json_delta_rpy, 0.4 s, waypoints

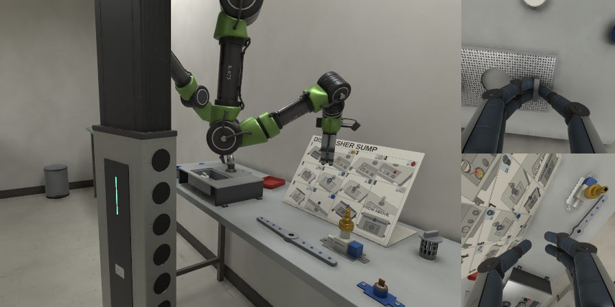R 319 -421 222, 0 0 -100, -96 -26 0, 20, tips 0 -19 146, 12 18 147, -12 18 147. L 672 283 21, 0 0 -100, 23 97 0, 5, tips 0 8 145, 12 -14 146, -12 -14 146. Base. Camera -609 -738 413, 78 60 -19, 62 -79 4

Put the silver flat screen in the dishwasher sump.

{"right": {"position": {"x": 0.1, "y": 0.0, "z": 0.0}, "thumb": {"thumb_x": 0.0, "thumb_y": -0.2, "thumb_z": 0.1}, "index": {"index_x": 0.0, "index_y": 0.1, "index_z": 0.0}, "middle": {"middle_x": 0.0, "middle_y": 0.4, "middle_z": 0.0}}, "left": {"position": {"x": -0.7, "y": -0.1, "z": 13.1}, "rotation": {"roll": -0.1, "pitch": 0.1, "yaw": 0.0}, "grip": 0.00, "thumb": {"thumb_x": 0.0, "thumb_y": -18.2, "thumb_z": -10.4}, "index": {"index_x": 0.0, "index_y": 16.5, "index_z": -6.7}, "middle": {"middle_x": 0.0, "middle_y": 18.5, "middle_z": -7.8}}, "base": {"forward": 0.1, "left": -0.1, "turn_left": 0.0}}
